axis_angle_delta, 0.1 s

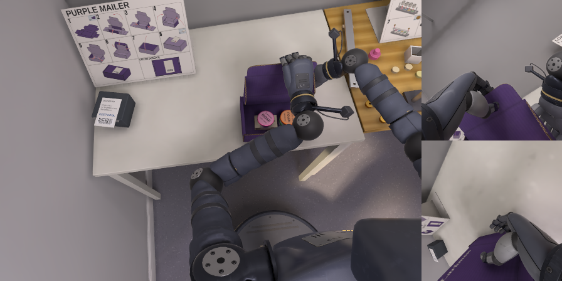R 634 -47 919, -13 97 -18, 43 -11 -89, 62, tips 15 8 125, 21 86 125, 4 86 125, -13 87 121, -27 89 109. L 591 -45 1077, 73 -5 -68, -68 5 -73, 8, tips 15 -31 124, 21 -56 126, 4 -51 125, -13 -53 122, -28 -65 109. Base. Camera 137 198 1772, 35 4 -94, -11 -99 -8

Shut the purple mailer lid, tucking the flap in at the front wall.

right position: -0.2 0.2 -0.1; rotation: 0.53 0.82 0.22 0.4; gripper: 6.3; thumb: 0.0 -0.1 0.0; index: 0.0 0.0 0.0; middle: 0.0 0.0 0.0; ring: 0.0 0.0 0.0; little: 0.0 0.0 0.0
left position: -0.4 0.0 -0.1; rotation: -0.05 -1.00 0.00 3.5; gripper: 0.0; thumb: 0.4 -3.4 -1.5; index: -0.1 1.9 -0.9; middle: 0.1 0.5 -0.5; ring: 0.1 0.6 -0.3; little: 0.0 0.0 0.0
base: 0.0 0.0 0.0
